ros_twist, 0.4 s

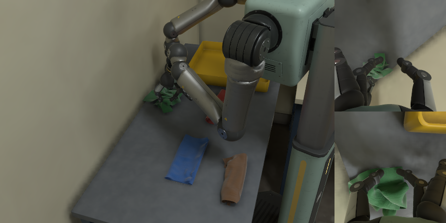R 604 -87 18, -1 0 -100, -90 -43 1, 28, tips 0 -24 145, 23 102 130, 0 22 146, -23 100 132. L 479 130 129, 26 8 -96, 53 82 21, 31, tips 0 25 145, 23 -103 129, 0 -23 147, -23 -103 129. Base. Camera -328 1045 998, 53 -59 -61, -78 -62 -7

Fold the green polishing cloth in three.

right_twist: {linear: {x: 0.008, y: 0.004, z: 0.002}, angular: {x: 0.00, y: 0.00, z: 0.00}}
right_gripper: {position: 0.016}
right_thumb: {thumb_x: 0.000, thumb_y: 0.009, thumb_z: 0.001}
right_index: {index_x: 0.000, index_y: 0.000, index_z: 0.000}
right_middle: {middle_x: 0.000, middle_y: -0.007, middle_z: 0.000}
right_ring: {ring_x: 0.000, ring_y: 0.000, ring_z: 0.000}
left_twist: {linear: {x: 0.000, y: 0.000, z: 0.000}, angular: {x: 0.00, y: 0.00, z: 0.00}}
left_gripper: {position: 0.031}
left_thumb: {thumb_x: 0.000, thumb_y: 0.000, thumb_z: 0.000}
left_index: {index_x: 0.000, index_y: 0.000, index_z: 0.000}
left_middle: {middle_x: 0.000, middle_y: 0.000, middle_z: 0.000}
left_ring: {ring_x: 0.000, ring_y: 0.000, ring_z: 0.000}
cmd_vel: {linear: {x: 0.000, y: 0.000}, angular: {z: 0.000}}
